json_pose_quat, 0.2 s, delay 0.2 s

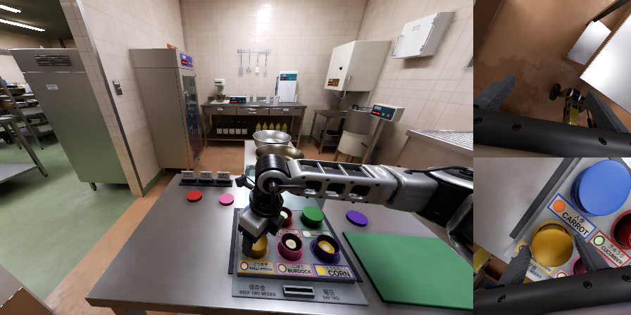R 394 -74 60, 7 7 -99, 71 -70 0, 69. L 307 428 219, 14 4 -99, 26 -96 -1, 110. Base. Camera 131 -6 430, 89 -6 -45, -7 -100 0
{"right": {"position": [0.394, -0.074, 0.060], "rotation": [0.021, -0.921, -0.385, -0.046], "gripper": 0.069}, "left": {"position": [0.307, 0.428, 0.219], "rotation": [0.013, -0.989, -0.132, -0.071], "gripper": 0.110}, "base": [0.000, 0.000, 0.000]}

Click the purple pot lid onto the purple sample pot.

{"right": {"position": [0.394, -0.077, 0.091]}}
